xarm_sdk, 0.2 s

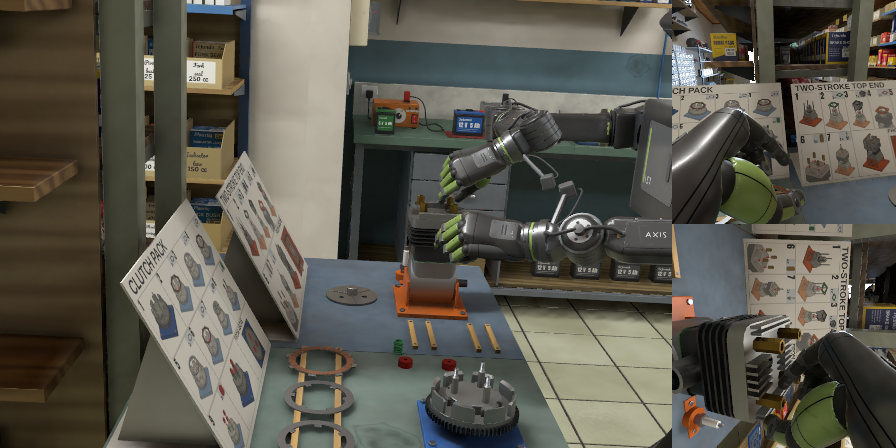R 498 -32 221, 35 -58 -74, 86 52 0, 16, tips 14 25 124, 15 69 125, 7 44 73, -10 41 65, -22 39 59. L 539 305 216, 46 -63 -63, -86 -15 -48, 15, tips 15 -26 124, 15 -68 125, 6 -43 74, -10 -40 66, -21 -39 60. Base. Camera 733 1591 611, 0 -96 -27, -100 -1 5
right.set_servo_cartesian([498.4, -32.1, 221.4, -179.7, 42.4, 121.2])
right.set_gripper_position(142)
right.move_thumb(14.4, 25.1, 124.1)
right.move_index(15.2, 68.6, 125.0)
right.move_middle(6.5, 43.6, 73.0)
right.move_ring(-9.9, 40.9, 65.0)
right.move_little(-21.6, 39.3, 59.3)
left.set_servo_cartesian([539.3, 304.8, 216.3, -142.3, -37.6, -105.2])
left.set_gripper_position(134)
left.move_thumb(14.8, -25.6, 124.4)
left.move_index(15.1, -68.2, 125.4)
left.move_middle(6.1, -43.3, 74.1)
left.move_ring(-9.7, -39.9, 65.7)
left.move_little(-21.4, -39.1, 59.7)
base.move(0.0, 0.0, 0.0)

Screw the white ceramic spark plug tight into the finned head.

right.set_servo_cartesian([498.6, -32.0, 223.3, -179.7, 42.4, 121.2])
right.move_thumb(14.6, 25.0, 124.1)
right.move_index(15.1, 68.1, 125.0)
right.move_middle(6.5, 43.6, 73.7)
right.move_ring(-9.9, 40.1, 65.2)
right.move_little(-21.4, 39.4, 59.5)
left.set_servo_cartesian([539.3, 304.6, 216.3, -142.3, -37.6, -105.2])
left.set_gripper_position(136)
left.move_thumb(15.2, -25.3, 124.7)
left.move_index(14.7, -68.6, 125.3)
left.move_middle(6.1, -43.2, 73.7)
left.move_ring(-9.7, -40.0, 65.7)
left.move_little(-21.0, -39.2, 59.1)
base.move(-0.2, -0.1, 0.0)
